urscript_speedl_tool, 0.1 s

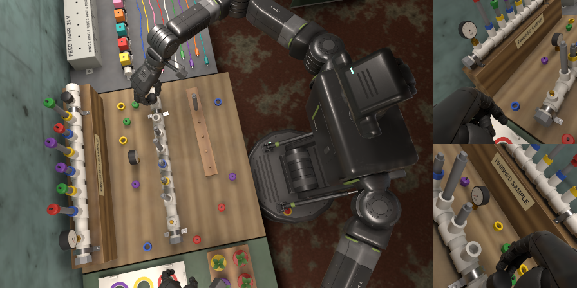R -215 894 422, 0 100 0, -75 0 -66, 24, tips 15 26 125, 23 66 125, 6 66 125, -10 43 56, -22 42 51. L -88 827 -128, 8 97 23, 95 0 -33, 26, tips 15 -19 124, 15 -76 125, 6 -44 74, -10 -41 66, -21 -40 59. Base. Camera 991, 0 96 28, 100 0 0

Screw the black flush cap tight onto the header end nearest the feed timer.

speedl(in_tool([0.000, 0.001, 0.022, 0.00, 0.00, 0.00]), a=5) # right
rq_move(231) # right
set_thumb([0.000, 0.000, 0.000]) # right
set_index([0.000, 0.000, 0.000]) # right
set_middle([0.000, 0.000, 0.000]) # right
set_ring([0.000, 0.000, 0.000]) # right
set_little([0.000, 0.000, 0.000]) # right
speedl(in_tool([0.000, 0.000, 0.000, 0.00, 0.00, 0.00]), a=5) # left
rq_move(186) # left
set_thumb([0.000, 0.000, 0.000]) # left
set_index([0.000, 0.000, 0.000]) # left
set_middle([0.000, 0.000, 0.000]) # left
set_ring([0.000, 0.000, 0.000]) # left
set_little([0.000, 0.000, 0.000]) # left
set_base([0.000, 0.000, 0.00])
